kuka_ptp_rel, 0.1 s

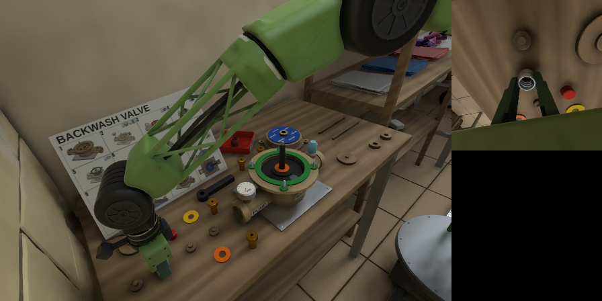R joints -15 82 43 0 54 -23, 1113 281 14, 0 0 -100, 62 -79 0, 29. Torso joints 861. Base. Camera 911 567 529, 7 -82 -57, -99 -1 -11

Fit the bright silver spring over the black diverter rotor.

PTP_REL {A1 0.05, A2 -0.64, A3 1.03, A4 0.00, A5 -0.39, A6 -0.05}
GRIP(23.4)
